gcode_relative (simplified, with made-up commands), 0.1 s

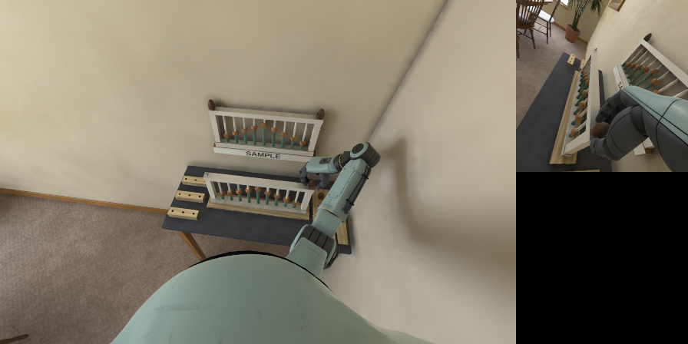R 567 -318 1060, 0 0 -100, 66 75 0, 33, tips 20 30 149, 31 82 150, 8 82 150, -14 49 80. Base. Head -9 53. Camera 104 -13 1803, 60 -10 -79, -16 -99 0

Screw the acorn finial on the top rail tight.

G91 G1 X-0.2 Y-0.7 Z0.6 A0.2 B0.2 C4.4 S33.1
